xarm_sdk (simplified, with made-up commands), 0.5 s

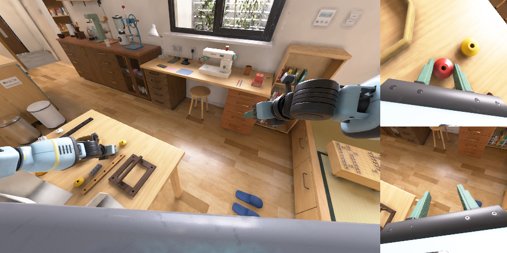R 493 -225 361, 66 10 -74, 14 -99 -1, 60. L 519 497 19, 52 15 -84, 27 -96 -1, 43. Base. Head 3 45. Camera 112 4 671, 70 4 -71, 5 -100 0
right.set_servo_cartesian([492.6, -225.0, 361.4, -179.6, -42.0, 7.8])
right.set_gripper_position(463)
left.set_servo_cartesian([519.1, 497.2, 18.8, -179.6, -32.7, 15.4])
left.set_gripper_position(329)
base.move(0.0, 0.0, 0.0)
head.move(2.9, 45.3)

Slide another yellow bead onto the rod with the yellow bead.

left.set_servo_cartesian([516.3, 472.6, 92.7, -179.7, -33.6, 13.3])
left.set_gripper_position(252)
base.move(0.0, 0.1, 0.0)
head.move(3.0, 45.2)
